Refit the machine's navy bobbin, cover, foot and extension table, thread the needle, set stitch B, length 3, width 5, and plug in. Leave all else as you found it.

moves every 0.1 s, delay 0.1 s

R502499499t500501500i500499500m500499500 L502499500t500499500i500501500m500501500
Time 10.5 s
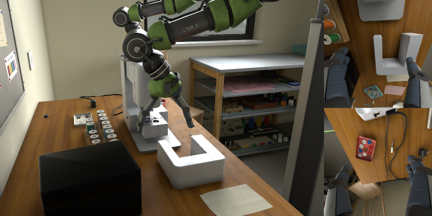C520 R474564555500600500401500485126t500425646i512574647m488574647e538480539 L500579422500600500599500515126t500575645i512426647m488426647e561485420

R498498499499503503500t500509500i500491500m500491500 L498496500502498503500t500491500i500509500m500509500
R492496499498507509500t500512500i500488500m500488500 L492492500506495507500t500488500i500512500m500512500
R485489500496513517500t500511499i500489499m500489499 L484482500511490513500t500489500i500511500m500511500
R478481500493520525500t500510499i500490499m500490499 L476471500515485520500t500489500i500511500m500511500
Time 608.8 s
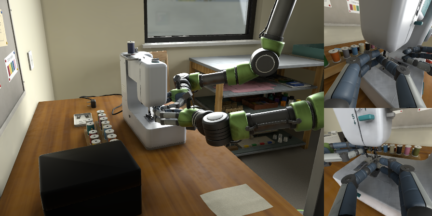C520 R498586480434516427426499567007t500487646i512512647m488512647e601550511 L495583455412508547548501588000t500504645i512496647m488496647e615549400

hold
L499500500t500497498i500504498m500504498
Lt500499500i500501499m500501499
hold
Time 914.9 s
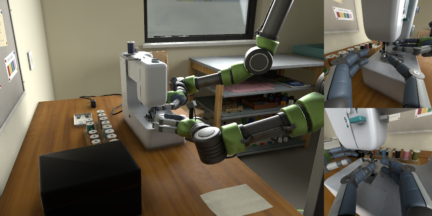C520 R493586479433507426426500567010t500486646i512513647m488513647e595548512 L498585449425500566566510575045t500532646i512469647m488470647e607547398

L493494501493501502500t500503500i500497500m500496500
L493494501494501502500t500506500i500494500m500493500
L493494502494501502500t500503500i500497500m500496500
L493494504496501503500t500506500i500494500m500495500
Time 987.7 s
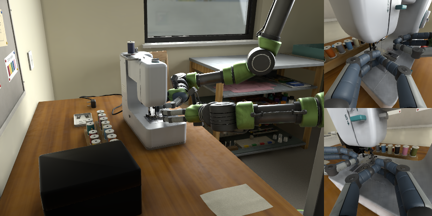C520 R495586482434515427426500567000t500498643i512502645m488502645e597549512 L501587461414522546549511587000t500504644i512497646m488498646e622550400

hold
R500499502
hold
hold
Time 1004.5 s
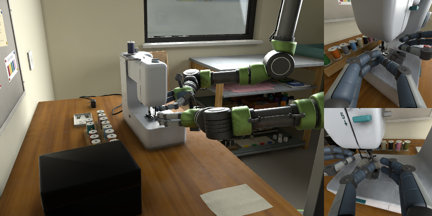C520 R497586479421526445443500582011t500485645i512513646m488513647e613551507 L499586454417521552555510583000t500505645i512496646m488498647e618550399

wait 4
R501500499
hold
hold
hold
R501499500
hold
hold
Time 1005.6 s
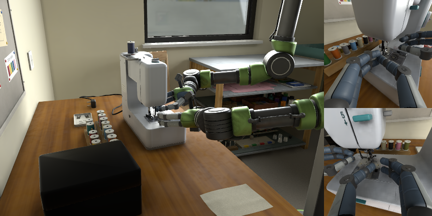C520 R497586479421526445443500582011t500485645i512513646m488513647e613551507 L499587453417521552555510583000t500505645i512496646m488498647e618550399

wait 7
L501499500501500501500
hold
hold
hold
hold
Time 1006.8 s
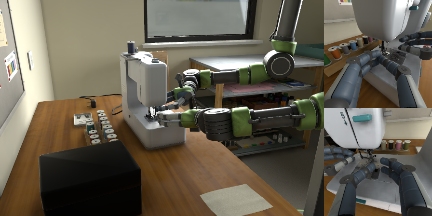C520 R497586479421526445443500582011t500485645i512513646m488513647e613551507 L499587453417520552555510583000t500505645i512496646m488498647e618550399

hold
Lm500501499
hold
hold
L501499500500500499500
L501499499499500499500
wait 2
Lm500504499
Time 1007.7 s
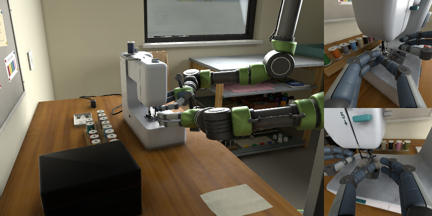C520 R497586479421526445443500582011t500485645i512513646m488513647e613551507 L499586453417521552555510583000t500505645i512496646m488497646e618550399

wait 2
R503499499499504502500
R504500498498509504500
R505500496498513505500
R505500495498514505500
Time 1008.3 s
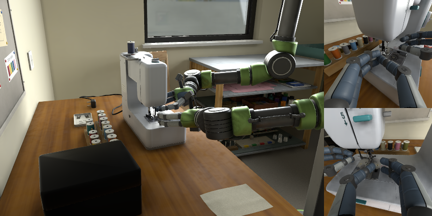C520 R497586479419525447446500584011t500485645i512513646m488513647e615551506 L499587453417521552555510583000t500505645i512497646m488498647e618550399

R505500495497515506500
R505500495497515506500
R505500495497515506500
R505501495498515505500
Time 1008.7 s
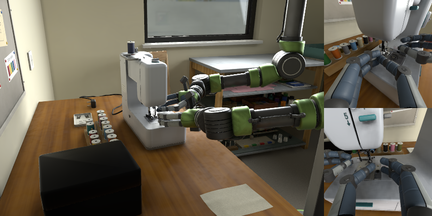C520 R498586477410518460459499591011t500485645i512513646m488513647e623551505 L499586453417521552555510583000t500505645i512497646m488498647e618550399

R504500496498515505500
R505501496498514505500
R504500497498510504500
hold
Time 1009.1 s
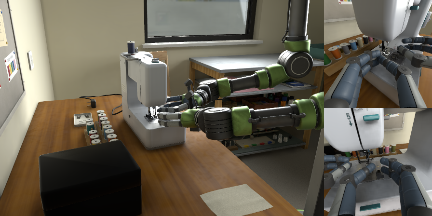C520 R499586476404512475474500597011t500485645i512513646m488513647e629551506 L499586453417521552555510583000t500505645i512497646m488498647e618550399

hold
hold
hold
hold
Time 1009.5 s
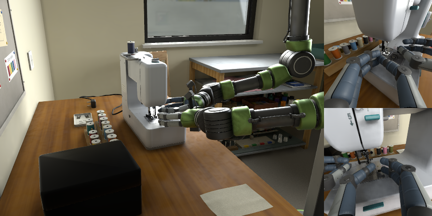C520 R499586476403510479479501598011t500485645i512513646m488513647e631550506 L499587453417521552555510583000t500505645i512497646m488498647e618550399

hold
R502499501
R504499502
R505499503501500499500
R506499504
hold
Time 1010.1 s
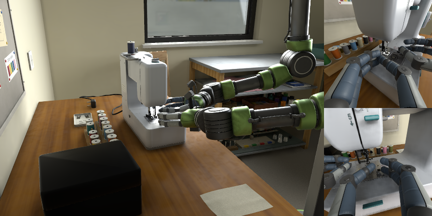C520 R500586477403511479479500598011t500485645i512513646m488513647e632550506 L499586453417521552555510583000t500505645i512497646m488498647e618550399

R503500502500500499500
hold
R501499500
hold
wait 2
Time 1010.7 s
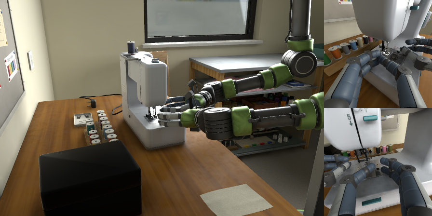C520 R501586477403512479479500598011t500485645i512513646m488513647e633550506 L499587453417521552555510583000t500505645i512497646m488498647e618550399

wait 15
R501500500500501501500
hold
hold
R501499500500500500500
hold
